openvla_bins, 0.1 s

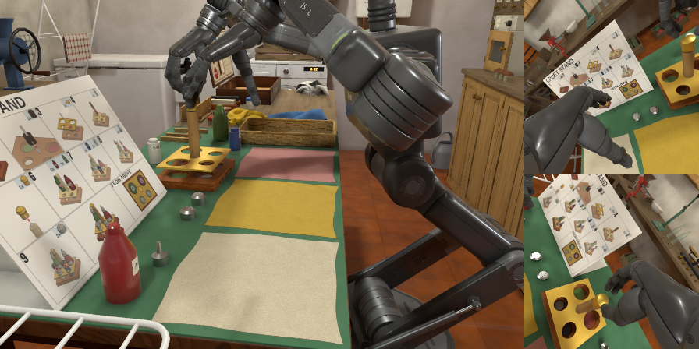R -168 -203 980, 0 93 36, -89 16 -42, 23, tips 15 28 124, 24 65 126, 6 67 125, -10 40 66, -21 39 59. L -70 -137 771, 0 93 36, 100 -1 2, 96, tips 15 12 123, 21 -106 124, 4 -106 125, -13 -107 122, -28 -104 102. Base. Camera 385, 0 -93 -36

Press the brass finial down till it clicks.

128 128 128 128 128 128 42 128 129 128 128 126 128 128 126 128 128 128 128 128 128 128 128 128 128 128 128 128 255 128 128 128 128 128 128 128 128 128 128 128 128 128 128 128 128 128 128
